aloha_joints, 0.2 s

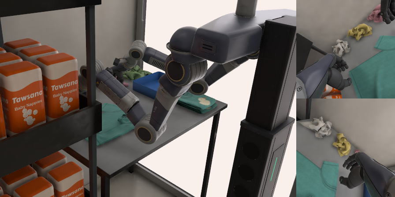R joints -16 47 -24 67 -1 -79 32, 609 42 912, 0 0 -100, 100 9 0, 31, tips 15 24 125, 22 70 126, 4 70 125, -12 70 122, -27 72 109. L joints 3 29 13 93 4 -85 -16, 558 281 902, 0 0 -100, -100 -1 0, 31, tips 15 -24 124, 21 -70 125, 4 -70 125, -12 -70 122, -28 -72 109. Torso joints 593. Base. Camera -494 977 1560, 62 -65 -44, -70 -71 6
[0.058, 0.499, 0.228, 1.626, 0.061, -1.486, -0.276, 0.32, 0.015, -0.024, 0.124, 0.021, -0.070, 0.125, 0.004, -0.070, 0.125, -0.012, -0.070, 0.122, -0.028, -0.072, 0.109, -0.272, 0.829, -0.413, 1.166, -0.024, -1.379, 0.558, 0.32, 0.015, 0.024, 0.125, 0.022, 0.070, 0.126, 0.004, 0.070, 0.125, -0.012, 0.070, 0.122, -0.027, 0.072, 0.109, 0.593, 0.000, 0.000, 0.000]

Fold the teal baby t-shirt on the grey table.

[0.058, 0.497, 0.229, 1.627, 0.063, -1.486, -0.276, 0.32, 0.015, -0.023, 0.124, 0.021, -0.070, 0.125, 0.004, -0.069, 0.125, -0.012, -0.070, 0.122, -0.028, -0.072, 0.109, -0.273, 0.828, -0.414, 1.168, -0.026, -1.380, 0.558, 0.32, 0.015, 0.024, 0.125, 0.021, 0.069, 0.125, 0.004, 0.070, 0.125, -0.012, 0.069, 0.122, -0.027, 0.072, 0.109, 0.593, 0.000, 0.000, 0.000]
